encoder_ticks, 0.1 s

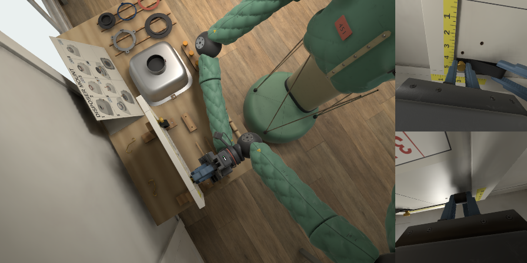R joints 44 15 -77 91 -91 -78 105, 785 117 298, 71 0 70, 0 100 0, 25. L joints 110 31 -137 125 -7 -90 -147, 786 118 386, 100 0 0, 0 11 -99, 19. Torso joints 784. Base. Camera 769 112 1261, -7 -14 -99, -86 51 -1
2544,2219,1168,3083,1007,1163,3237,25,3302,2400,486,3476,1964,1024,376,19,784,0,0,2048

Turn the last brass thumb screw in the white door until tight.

2543,2218,1169,3084,1007,1161,3234,0,3304,2398,483,3475,1967,1027,367,0,784,0,0,2048
